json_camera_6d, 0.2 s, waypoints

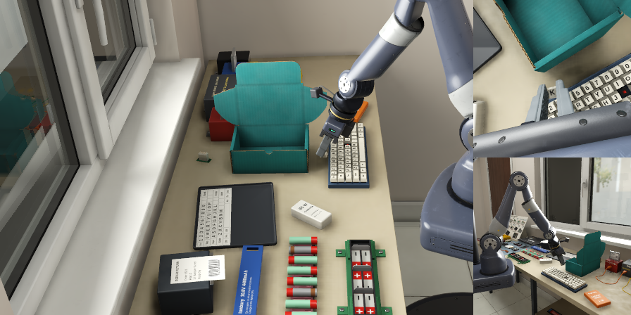R 228 -21 1806, -29 72 64, 37 -53 76, 15. Base. Camera 1057, -9 -83 -54
{"arm": {"position": [0.228, -0.021, 1.806], "rotation": [-0.886, -0.450, 0.110, 0.365, -0.532, 0.764], "gripper": 0.015}, "base": [0.000, 0.000, 0.000]}

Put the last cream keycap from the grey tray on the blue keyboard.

{"arm": {"position": [0.248, -0.038, 1.829], "rotation": [-0.903, -0.424, 0.070, 0.313, -0.539, 0.782], "gripper": 0.012}, "base": [0.000, 0.000, 0.000]}
